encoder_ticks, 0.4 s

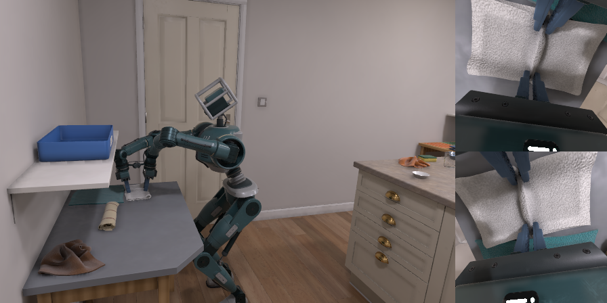R joints 88 7 -98 55 101 -88 -136, 537 -42 780, -18 1 -98, -4 100 2, 9. L joints 108 0 -121 92 97 -60 91, 444 -45 780, 19 1 -98, 4 -100 0, 9. Torso joints 266. Base. Camera 567 1673 1426, -32 -92 -24, -95 32 4
3048,2131,929,2672,3201,1041,502,9,3277,2048,676,3093,3152,1367,3078,9,266,0,0,2048

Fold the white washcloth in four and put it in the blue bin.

3066,2148,920,2713,3217,1042,524,7,3290,2057,687,3116,3155,1357,3089,6,265,0,0,2048
